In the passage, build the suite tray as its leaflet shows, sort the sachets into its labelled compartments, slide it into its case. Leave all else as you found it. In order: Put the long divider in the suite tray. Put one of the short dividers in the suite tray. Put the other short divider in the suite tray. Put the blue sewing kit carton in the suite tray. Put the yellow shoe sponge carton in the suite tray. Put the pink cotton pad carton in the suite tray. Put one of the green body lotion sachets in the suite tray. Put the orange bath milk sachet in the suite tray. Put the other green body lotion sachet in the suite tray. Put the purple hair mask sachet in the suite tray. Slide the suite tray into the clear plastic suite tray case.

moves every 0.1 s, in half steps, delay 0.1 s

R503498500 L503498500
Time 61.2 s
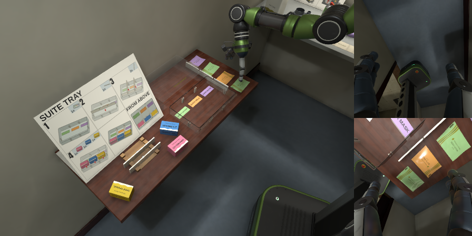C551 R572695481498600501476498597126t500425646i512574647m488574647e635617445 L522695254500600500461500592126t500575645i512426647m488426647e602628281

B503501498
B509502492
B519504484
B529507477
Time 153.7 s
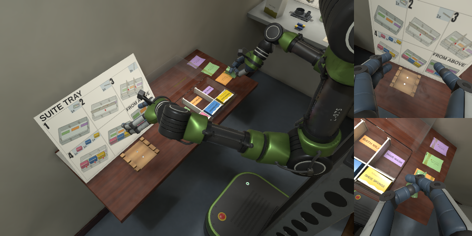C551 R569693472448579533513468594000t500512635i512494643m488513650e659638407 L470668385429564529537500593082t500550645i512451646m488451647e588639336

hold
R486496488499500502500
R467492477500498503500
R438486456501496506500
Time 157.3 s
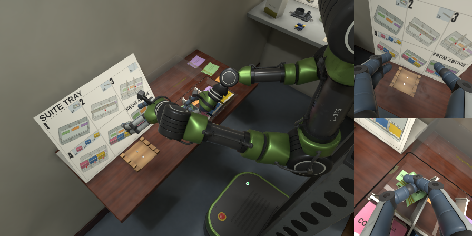C551 R517712433432568527506469595000t500510637i512491642m488516650e636639423 L470668385429564529537500593082t500550645i512451646m488451647e588639336

hold
hold
hold
hold
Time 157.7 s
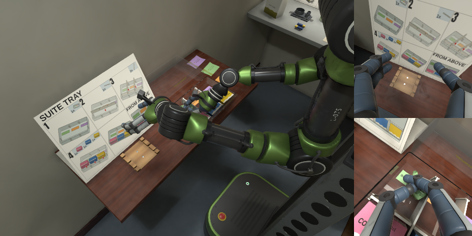C551 R517712433432568527506469595000t500509638i512490642m488516650e636639423 L470668385429564529537500593082t500550645i512451646m488451647e588639336

Rt500512492
hold
hold
hold
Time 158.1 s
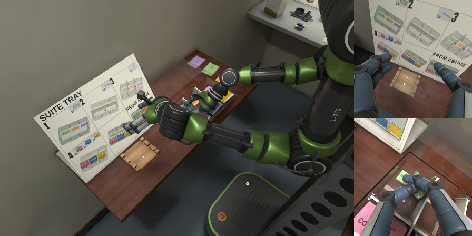C551 R517712433432568527506469595000t500508638i512490641m488516649e636639423 L470668385429564529537500593082t500550645i512451646m488451647e588639336

hold
hold
hold
hold
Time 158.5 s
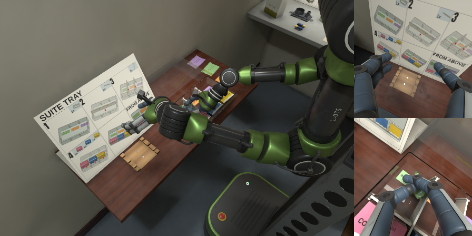C551 R517712433432568527506469595000t500508638i512490641m488516649e636639423 L470668385429564529537500593082t500550645i512451646m488451647e588639336

hold
hold
hold
hold
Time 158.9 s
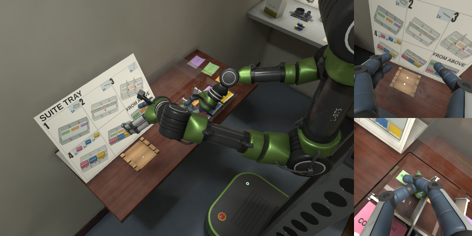C551 R517712433432568527506469595000t500509637i512490641m488516649e636639423 L470668385429564529537500593082t500550645i512451646m488451647e588639336

hold
hold
hold
hold
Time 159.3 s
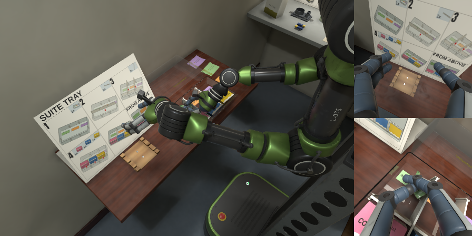C551 R517712433432568527506469595000t500509637i512490641m488516649e636639423 L470668385429564529537500593082t500550645i512451646m488451647e588639336

Rt500511493
hold
hold
hold
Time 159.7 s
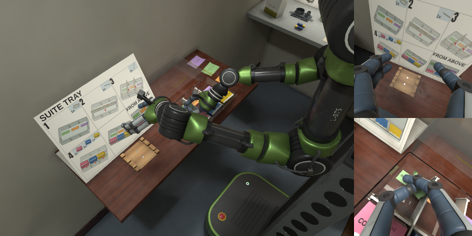C551 R517712433432568527506469595000t500509637i512490641m488516649e636639423 L470668385429564529537500593082t500550645i512451646m488451647e588639336

hold
hold
R503500500t500511493
R503502500t500502499i500499498m500476489
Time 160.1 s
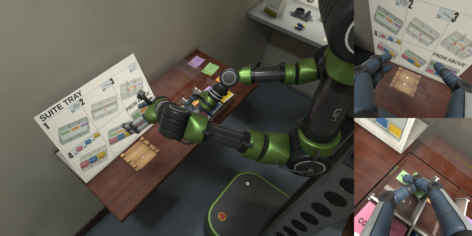C551 R517712433432568527506469595000t500509637i512490641m488516649e636639423 L470668385429564529537500593082t500550645i512451646m488451647e588639336

Rt500485506i500516503m500491494
R501496498t500474509i500526505m500502497
R501474498t500472510i500523505m500504497
R503452502t500467510
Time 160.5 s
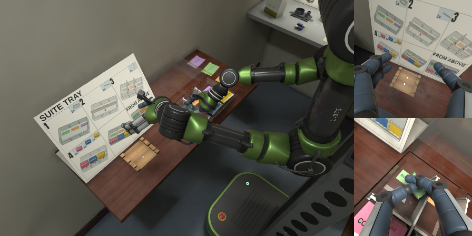C551 R517711432432568527506469595000t500499640i512497641m488516646e636640422 L470668385429564529537500593082t500550645i512451646m488451647e588639336

R512436511499504502500t500476507i500522506
R524434524499508502500t500490502i500513503
R548442553495514504500t500501499
R573456580492520504500t500503499
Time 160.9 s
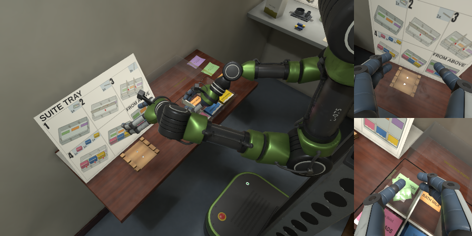C551 R519702436432568528510470595024t500478646i512518646m488519646e642640422 L470668385429564529537500593082t500550645i512451646m488451647e588639336

R593470604491526506500
R606482618491528506500
R613494625491528506500
R616500627491528506500
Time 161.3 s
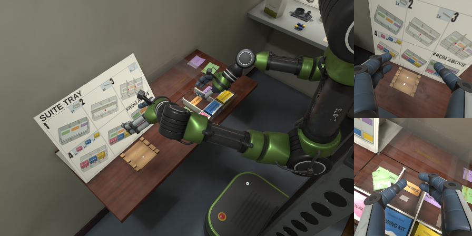C551 R535698453435568533523476594023t500480645i512519647m488519646e653640418 L471668385429564529537500593082t500550645i512451646m488451647e588639336

R616508627491528506500
R616512627493530507500
R616520627493530507500
R613524628494530505500
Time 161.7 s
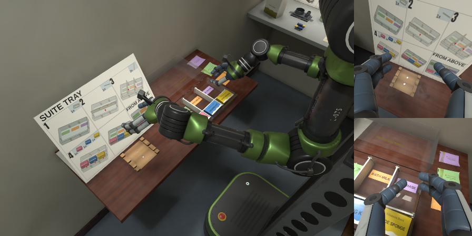C551 R552700473437568539538482591023t500480645i512519647m488519646e656639412 L470668385429564529537500593082t500550645i512451646m488451647e588639336

R609534620492528504500
R598540608492526504500
R576544583493522503500
R552544558496516502500
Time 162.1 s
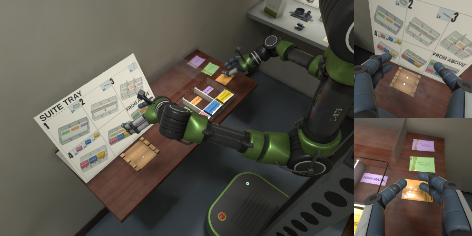C551 R568705491441568544550488586023t500480645i512519647m488519646e652639411 L470668385429564529537500593082t500550645i512451646m488451647e588639336

R529532532
hold
R507506505
hold
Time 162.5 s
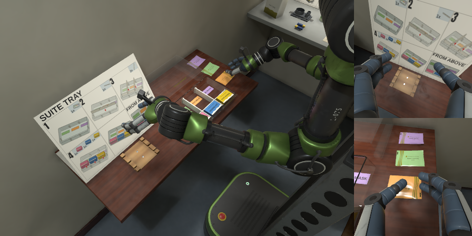C551 R571710495443568546553489584023t500480645i512519647m488519646e650639412 L470668386429564529537500593082t500550645i512451646m488451647e588639336

hold
hold
R498516503t500496500i500505500m500504500
R494534505t500488500i500512500m500511500
R493548507t500489500m500511500
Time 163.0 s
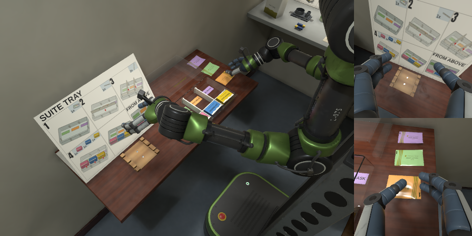C551 R571712496443568546554488584030t500476645i512523647m488523646e650640414 L471668385429564529537500593082t500550645i512451646m488451647e588639336

R495548504498500499500
R499534502
hold
R502508497
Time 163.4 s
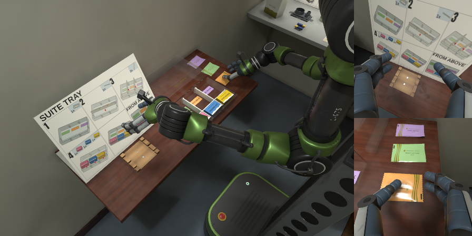C551 R570718496443569546554489584045t500468645i512530647m488531646e648640417 L470668386429564529537500593082t500550645i512451646m488451647e588639336

hold
hold
hold
R501502498501498498500t500504500i500496500m500496500
R501504498i500495500
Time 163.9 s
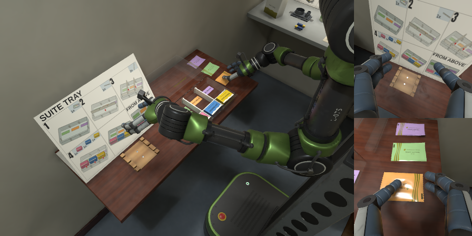C551 R570718496443568546554489584045t500469645i512531647m488531646e648640417 L470668385429564529537500593082t500550645i512451646m488451647e588639336

R501504498504496498500t500505500i500495500m500495500
R501504498504496498500t500504500i500495500m500495500
R501502498505494496500t500504500i500495500
R501502498503494495500t500504500i500495500m500495500
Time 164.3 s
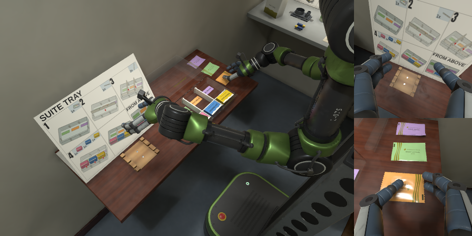C551 R570718496443568546552487584036t500473645i512525647m488527646e648640417 L471668385429564529537500593082t500550645i512451646m488451647e588639336

R501504498503494495500t500505500i500495500m500495500
R503504500506494495500i500495500m500495500
R503504500506492495500t500505500i500495500m500495500
R503504500507492493500t500505500i500495500m500495500
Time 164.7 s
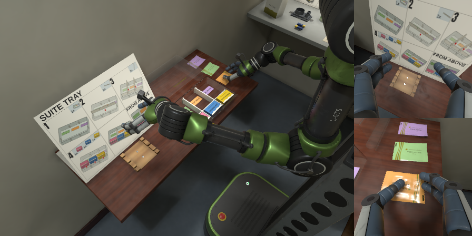C551 R570718496443568546549484586028t500476646i512519647m488523647e648640417 L470668385429564529537500593082t500550645i512451646m488451647e588639336

R503504500509488491500t500501500i500495500m500495500
R503504500512486489500t500499500i500495500m500495500
R503504500518482485500i500495500m500495500
R504506498520478482500i500495500m500495500
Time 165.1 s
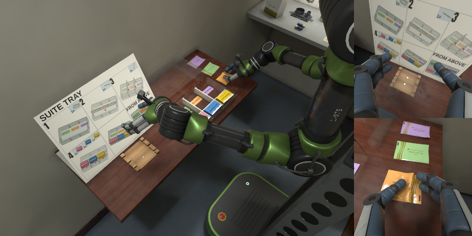C551 R570718496442568545543478588021t500477645i512514647m488517647e648640418 L470668385429564529537500593082t500550645i512451646m488451647e588639336

R505508496524474480500i500495500m500495500
R505508496524472480500i500495500m500495500
R507510497519478484500i500494500m500495500
R508510499511486488500i500494500m500495500
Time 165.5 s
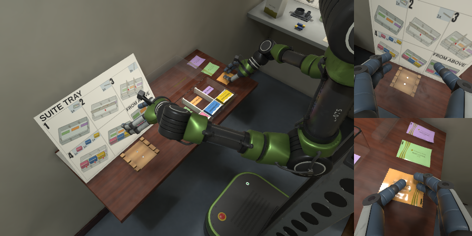C551 R569717496442567546529464589014t500479645i512508647m488512647e648640418 L470668385429564529537500593082t500550645i512451646m488451647e588639336

R507510500i500494500m500495500
Ri500494500m500494500
Rm500494500
R505508503m500494499
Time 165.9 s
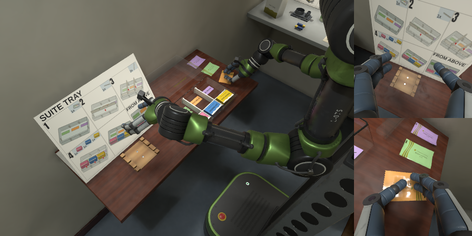C551 R570717495442568545524461589007t500480644i512502647m488506647e648640418 L471668385429564529537500593082t500550645i512451646m488451647e588639336

R504486501t500502500i500496498m500496498
R504460501t500513495i500488493m500489494
R503424500t500523490i500481489m500483490
R498396496t500525487i500481488m500482489
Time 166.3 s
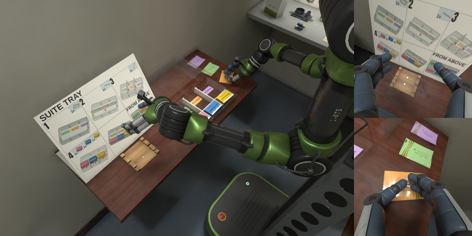C551 R570715496443568545524461589000t500485643i512495644m488498644e649640416 L470668386429564529537500593082t500550645i512451646m488451647e588639336

R483396479500502500500t500495504i500506503m500504504
R480424476t500495505
R483460479t500496504i500511503m500509504
Rt500501502
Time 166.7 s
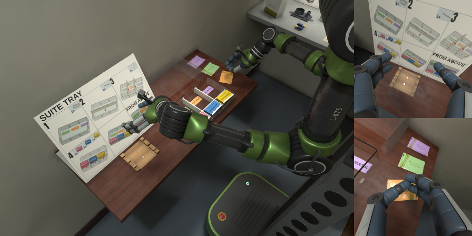C551 R568700493444569546524461589000t500485645i512497645m488498646e651639413 L471668385429564529537500593082t500550645i512451646m488451647e588639336

Rt500504501i500505501
Rt500505500
Rt500503500i500506500m500507500
R508508506495498504500t500493499i500514500m500515500
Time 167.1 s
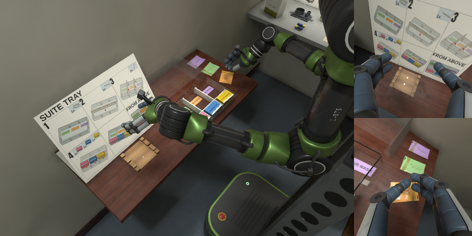C551 R567699493443569546524461589000t500489646i512504647m488504646e652639413 L470668386429564529537500593082t500550645i512451646m488451647e588639336

R515518513485494507500t500483500i500521500m500522500
R524532524474488513500t500480500i500523500m500523500
R529540532465484519500
R528544529463484521500m500509500
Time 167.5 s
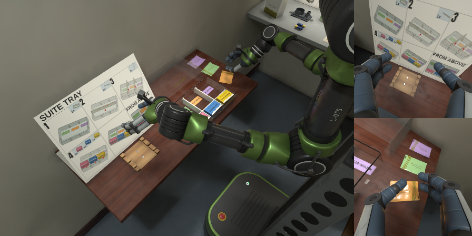C551 R569703494439570538522469593035t500473646i512524647m488525646e647640418 L471668385429564529537500593082t500550645i512451646m488451647e588639336

R524544524467486519500
R516532516478490514500
hold
R504506501
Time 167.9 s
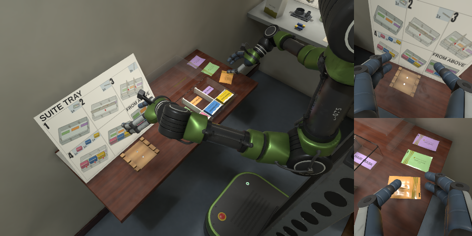C551 R572709498430568522517487598045t500468646i512530646m488531646e643640428 L470668386429564529537500593082t500550645i512451646m488451647e588639336

hold
hold
hold
R494516501500500497500
